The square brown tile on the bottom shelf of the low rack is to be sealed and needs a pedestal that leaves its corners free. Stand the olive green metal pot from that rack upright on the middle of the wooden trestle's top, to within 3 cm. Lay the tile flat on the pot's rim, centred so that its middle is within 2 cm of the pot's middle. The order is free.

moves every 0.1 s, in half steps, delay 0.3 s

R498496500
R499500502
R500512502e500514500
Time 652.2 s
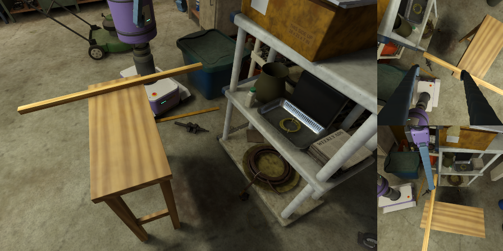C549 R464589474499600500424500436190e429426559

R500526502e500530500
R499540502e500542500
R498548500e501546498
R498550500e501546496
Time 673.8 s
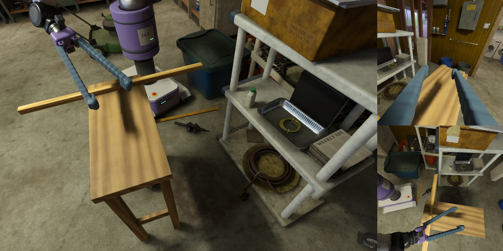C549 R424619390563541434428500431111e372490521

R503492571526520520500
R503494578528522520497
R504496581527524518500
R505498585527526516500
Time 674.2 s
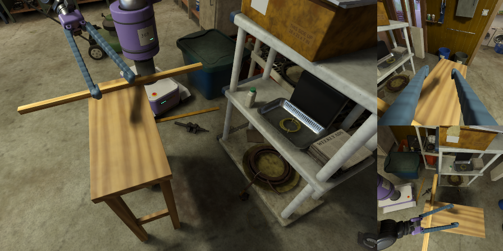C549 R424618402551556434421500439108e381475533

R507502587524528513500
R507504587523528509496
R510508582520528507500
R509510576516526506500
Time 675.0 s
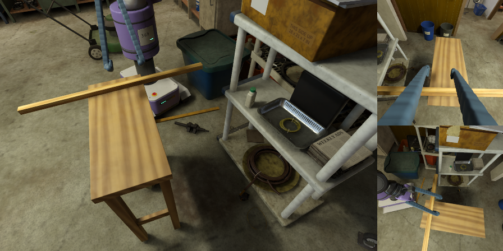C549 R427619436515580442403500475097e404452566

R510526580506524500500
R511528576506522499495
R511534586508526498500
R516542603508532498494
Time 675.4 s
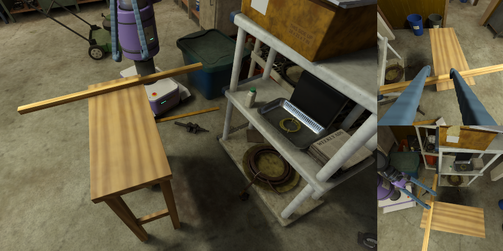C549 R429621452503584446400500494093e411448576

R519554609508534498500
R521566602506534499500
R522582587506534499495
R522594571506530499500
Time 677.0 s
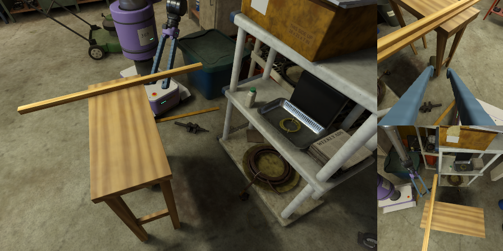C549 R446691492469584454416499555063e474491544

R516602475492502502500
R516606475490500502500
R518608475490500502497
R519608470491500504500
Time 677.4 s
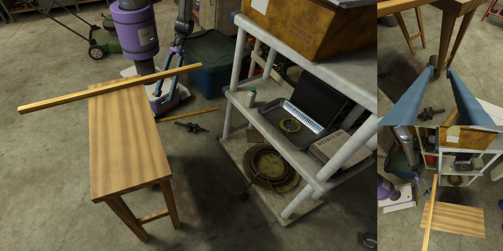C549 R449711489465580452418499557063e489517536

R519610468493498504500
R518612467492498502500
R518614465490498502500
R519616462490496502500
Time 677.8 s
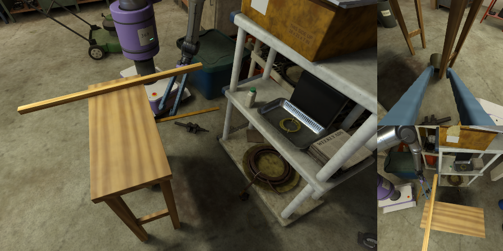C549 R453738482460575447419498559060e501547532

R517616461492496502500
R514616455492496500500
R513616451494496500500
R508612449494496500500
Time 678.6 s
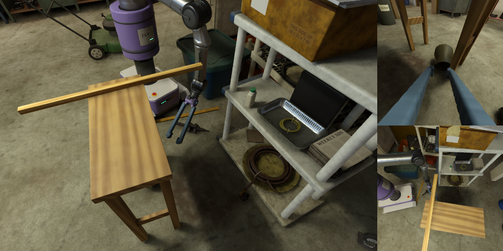C549 R459790464454566441420498560060e503608532

R480552445
R481532455
R483518467
R491506482
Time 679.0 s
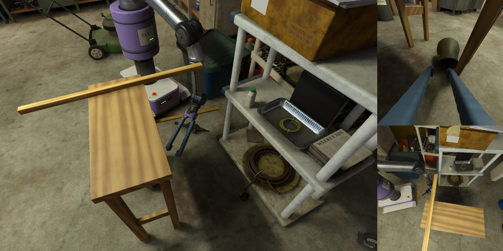C549 R456809452454566441420498560060e492630530

hold
hold
hold
hold
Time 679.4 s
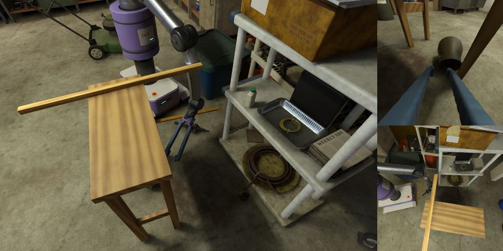C549 R453813446456567440419500559060e485636527

R501496498
hold
hold
hold
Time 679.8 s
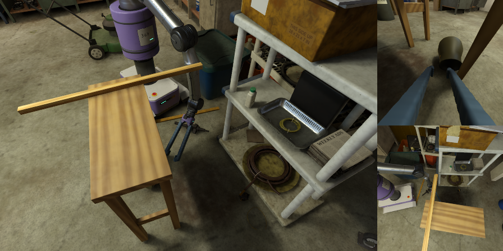C549 R453813446457567439419500558060e485636527

R496504491
R490512478500500500503
R481522466
R474526455498498500508
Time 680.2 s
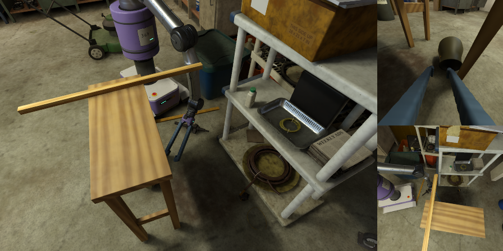C549 R454813446457567439419500558060e485636527

R466526447
R463524443
R464516447496498501500
R469510458
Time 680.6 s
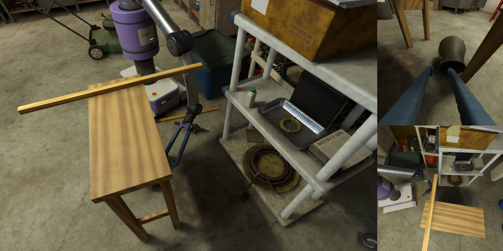C549 R450817439456566440419499559068e479643526

R475504467
R483502475498498499503
R490500486
hold
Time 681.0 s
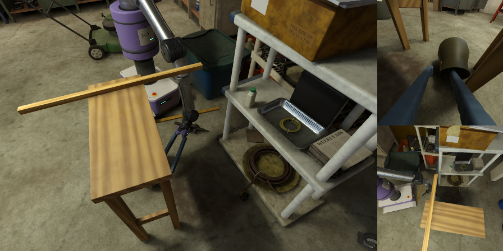C549 R442822427455565439419499558068e469651524

hold
hold
hold
R500496502500500500460
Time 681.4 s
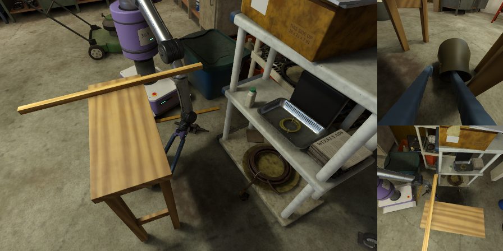C549 R440823424456565438419500558071e466652523

R500496500500500500460
R500496500500500500460
R500496500500500500460
R500496500500500500473
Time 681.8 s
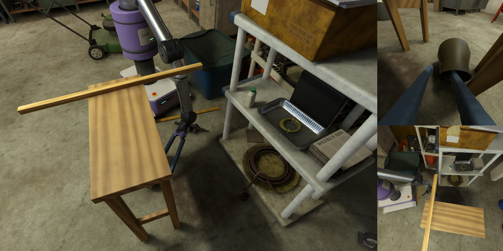C549 R440823425456565438418500558057e466652523

hold
hold
R502496500
hold
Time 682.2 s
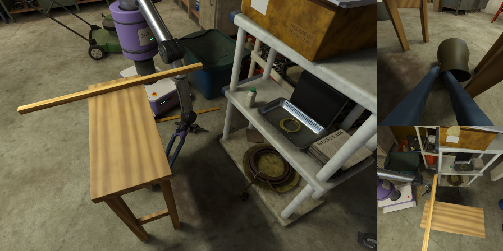C549 R440823425456565438418500558007e466652523

hold
hold
R512490499
R526482498498498500500
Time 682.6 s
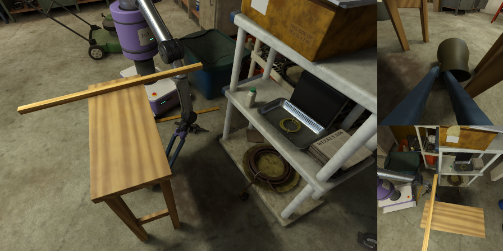C549 R440823425456565438419500558006e466653523

R543470498497494503500
R553460499495492505500
R565452511494492510500
R573450521494490510500
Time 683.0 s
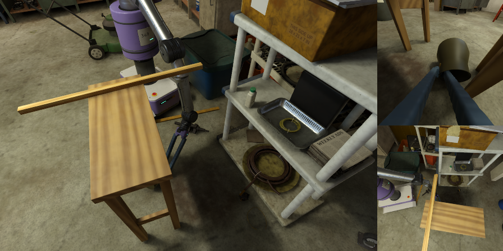C549 R444822424458566438418501557006e467651523

R574448533494488508500
R571450546497488503500
R565448554499490502500
R561446561503492503500
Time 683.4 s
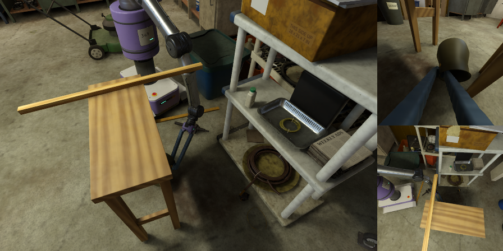C549 R459813427461562432414500550006e477645526

R553446565505494503500
R548444566507494502500
R542442570509494502500
R535440567509498502500
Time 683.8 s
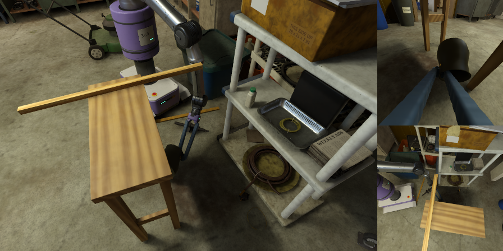C549 R473803440468563430410501543006e490632530

R529444559509500502500
R523452550509500502500
R514464538506500500500
R506474525502500501500
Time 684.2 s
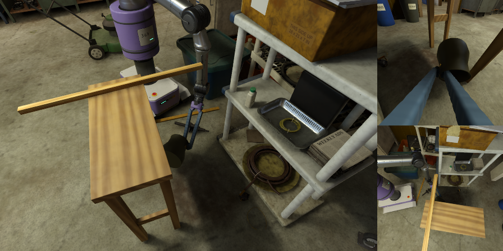C549 R481794453472569433408501539006e501613533

R501484514
hold
hold
hold
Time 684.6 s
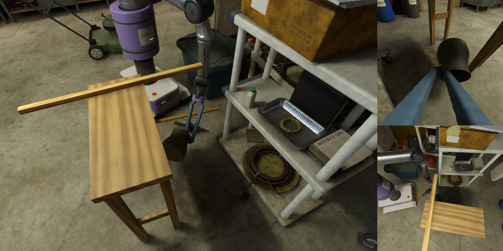C549 R485787462474574437408501539006e506601534

hold
hold
R498492500
hold
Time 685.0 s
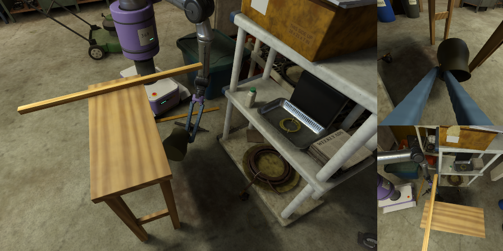C549 R485787462474573437408501539006e506600534

hold
hold
R501484512501502504500
R504472524504502501500
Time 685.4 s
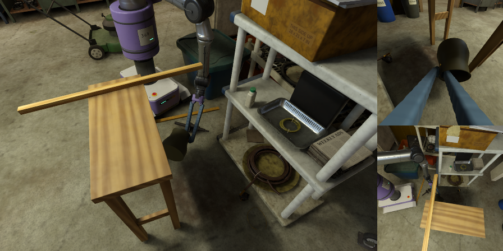C549 R485786462474573437408501539006e506600534

R506458540506502500500
R505448552510504500500
R504436565514506499500
R502428574517508496500
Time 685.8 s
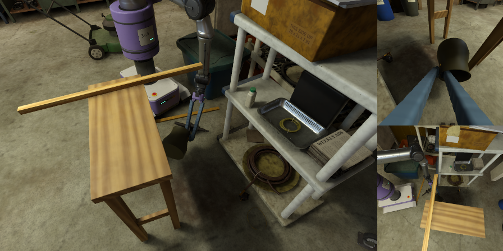C549 R485784465475576440408501540006e506596534

R495420580517510496500
R487414580519512495500
R481412579521512493500
R473412575523514492500
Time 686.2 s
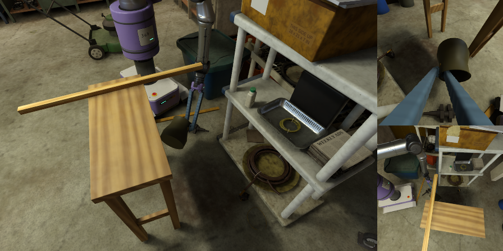C549 R486771480477584451410502544006e507576534

R468410568523516492500
R466406562522518490500
R463406557522518488500
R461406551521520486500
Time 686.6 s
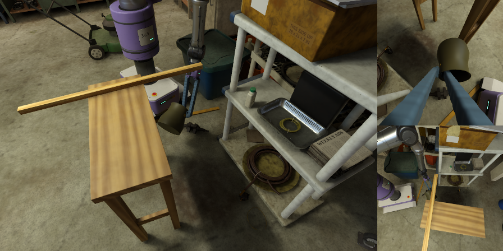C549 R482753496482593469416501554006e501549532

R462406545521522486500
R464408538521522484500
R469412533516520483500
R467412531515522484500
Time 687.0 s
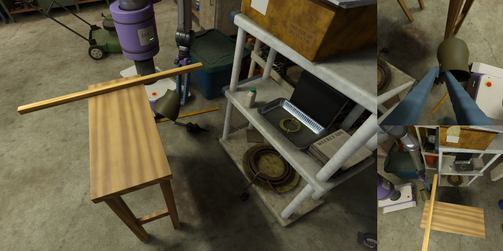C549 R475734507491599489425501566006e482524526

R464410530515522486500
R459404527517524485500
R457398525517526485500
R458392515513526484500
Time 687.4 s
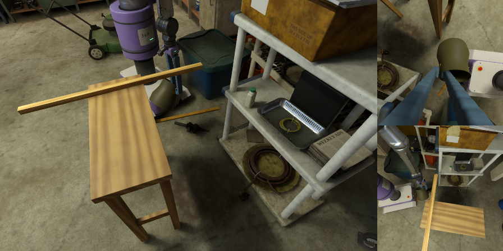C549 R469715513506600503437502578006e458504523

R465392507509522485500
R465390501509522487500
R469388493507520488500
R470388487506520490500
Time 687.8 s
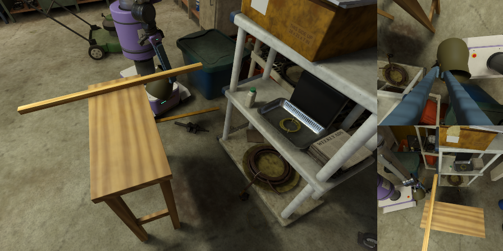C549 R461693515523597511454501589006e433487525

R471388483504518491500
R471390476502518491500
R472390472502518491500
R472390470504516493500
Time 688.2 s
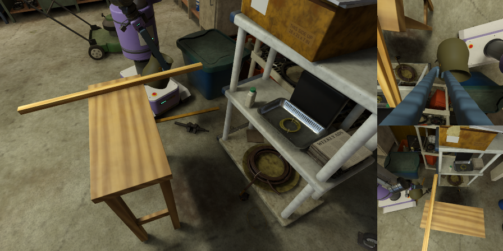C549 R455670514535593512469500595006e414471537

R473392466502516493500
R474394463500516494500
R473392459500516494500
R472394455500516494500
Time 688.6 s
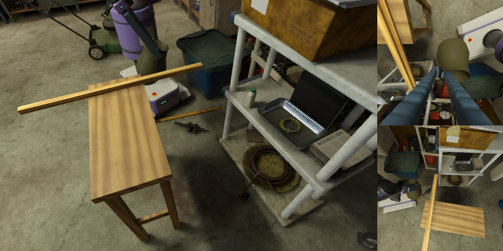C549 R449650508543590509480500598006e403460552

R472398447500516492500
R472402445498516492500
R472408437500514494500
R474412430500514494500
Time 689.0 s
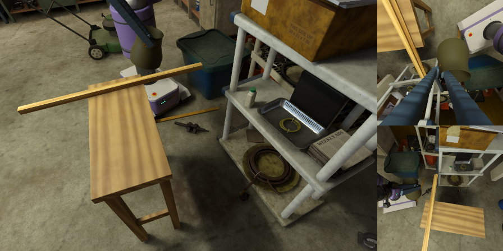C549 R443625498549587503494500600006e396452565

R473422418498516492500
R474428414498516490500
R473436408498516492500
R476446403499516494500
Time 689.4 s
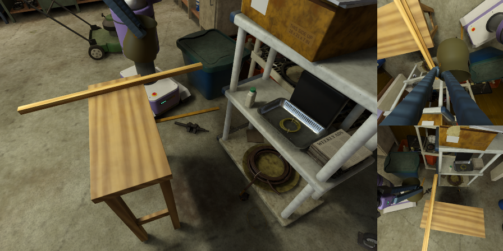C549 R437607484554584498504499600006e392450570

R477456399498516492500
R476466395496516493500
R477476392498516492500
R479482394498516492500
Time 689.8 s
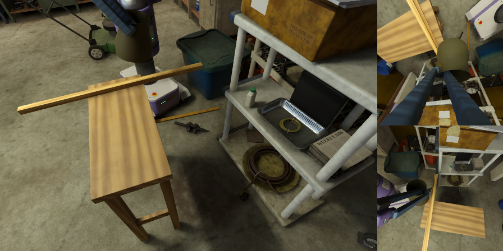C549 R432595464559580491516500599006e388453565

R479490390496516493500
R479494392497514495500
R481500391499514494500
R480506389499514494500
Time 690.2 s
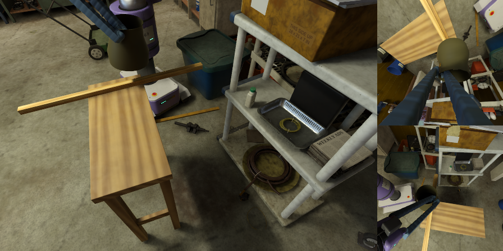C549 R428591443562577484525500597006e383459554

R480514389496516493500
R479516394496516493500
R478524396496514493500
R480530398499514494500
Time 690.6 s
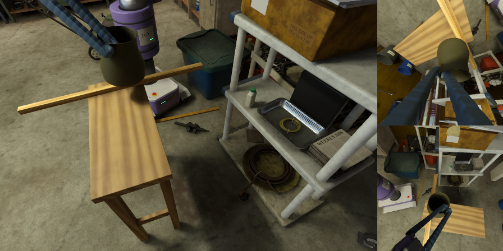C549 R423593416563574476535500594006e379470540

R481540402499514494500
R482546412497512495500
R484550428497512495500
R487548448499510496500
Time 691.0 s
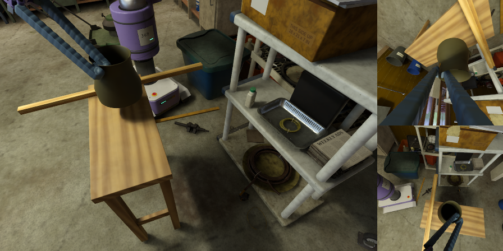C549 R419600393564570469543500590006e376483526

R492538469
R496528484
R497512497
hold
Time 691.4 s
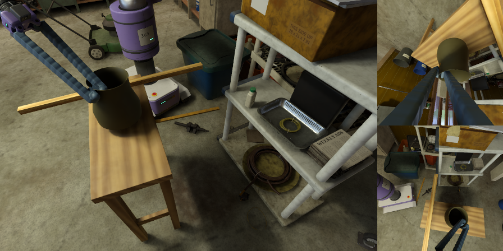C549 R417610379564567463549501587006e373496516

hold
R499492504504500499500
R500494502503500497500
hold
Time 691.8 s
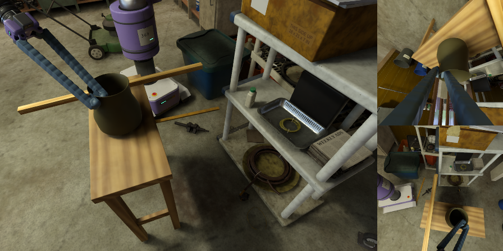C549 R416615377563568462550502587006e373499513

hold
R497496503505500497500
R495500503507500496500
R494504500507500494500
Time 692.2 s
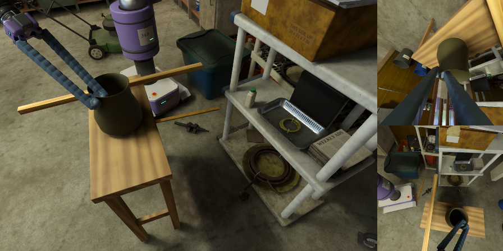C549 R416615377564567463550501587006e372500513

R494504501
R497504503
R501502504
R500504502
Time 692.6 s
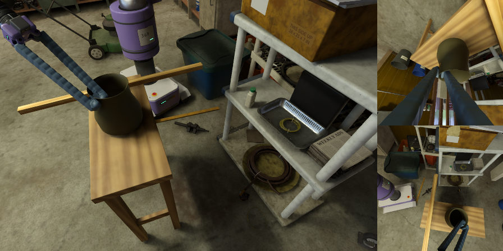C549 R416616377565567465550497587006e371503511

R499504502504500499500
R499504502
R497506503
R499494502502500500500
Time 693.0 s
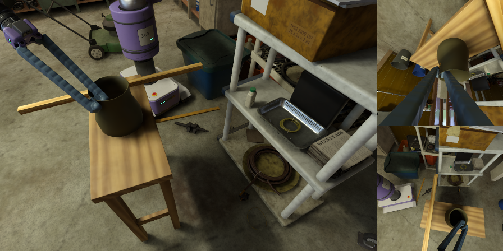C549 R416619377565567465550497587006e371504510

hold
hold
hold
hold
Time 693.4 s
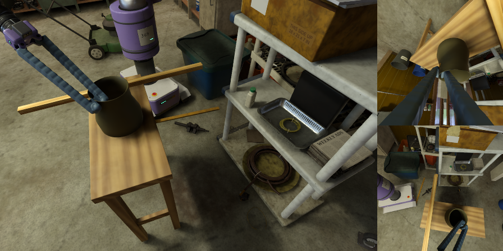C549 R415619377565567465550496586006e370505510

hold
R499494502502500500540
R499496502500500500540
R495488505500500500540
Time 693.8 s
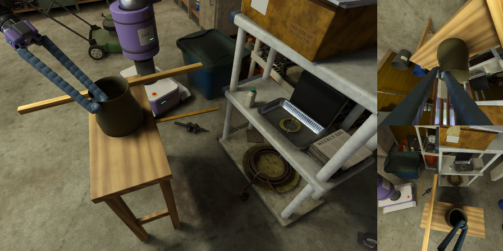C549 R416619377565567465550496586006e371505510

R492474508500498500528
R487456514
R484444518500496502500
R484440527501494504500
